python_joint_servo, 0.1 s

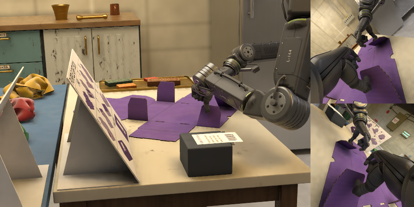R joints 12 46 -44 118 63 -35 -27, 395 -60 50, 15 33 -93, 39 84 37, 30, tips 14 10 91, 13 68 91, 5 36 63, -9 34 55, -18 32 50. L joints -1 31 -25 117 61 -52 -39, 396 58 51, 15 -34 -93, -40 84 -37, 29, tips 14 -10 91, 13 -67 91, 5 -37 63, -8 -33 55, -18 -33 50. Torso joints 688. Base. Camera -104 1609 497, 39 -89 -26, -92 -39 -3
right.servo_j([0.207, 0.800, -0.774, 2.051, 1.104, -0.614, -0.478])
right.gripper.move(0.030)
right.move_thumb(0.014, 0.010, 0.091)
right.move_index(0.013, 0.068, 0.091)
right.move_middle(0.005, 0.036, 0.063)
right.move_ring(-0.009, 0.034, 0.055)
right.move_little(-0.018, 0.032, 0.050)
left.servo_j([-0.010, 0.537, -0.433, 2.048, 1.072, -0.901, -0.682])
left.gripper.move(0.029)
left.move_thumb(0.014, -0.010, 0.091)
left.move_index(0.013, -0.067, 0.091)
left.move_middle(0.005, -0.037, 0.063)
left.move_ring(-0.008, -0.033, 0.055)
left.move_little(-0.018, -0.033, 0.050)
torso.move(0.688)
base.move(0.000, 0.000, 0.000)

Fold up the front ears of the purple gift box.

right.servo_j([0.182, 0.750, -0.818, 1.962, 1.157, -0.492, -0.604])
right.gripper.move(0.031)
right.move_thumb(0.014, 0.009, 0.091)
left.servo_j([-0.036, 0.497, -0.465, 1.955, 1.145, -0.788, -0.826])
left.gripper.move(0.030)
left.move_thumb(0.013, -0.009, 0.091)
left.move_ring(-0.008, -0.034, 0.055)
left.move_little(-0.018, -0.033, 0.051)
